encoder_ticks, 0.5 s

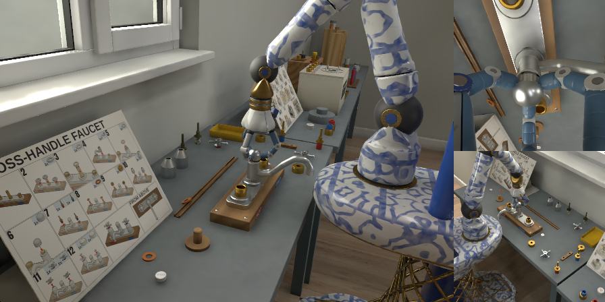R joints 18 16 29 129 -14 37 -116, 406 47 125, 2 0 -100, -73 68 -2, 30, tips 0 -24 132, 19 10 132, -20 11 132. Torso joints 476. Base. Camera 127 1008 556, 33 -86 -38, -93 -37 5
2253,2235,2377,3510,1888,2464,726,30,0,-24,132,19,10,132,-20,11,132,476,0,0,2048

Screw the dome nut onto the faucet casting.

2116,2224,2236,3503,1940,2465,1353,15,0,-18,129,12,6,128,-12,8,128,476,0,0,2048
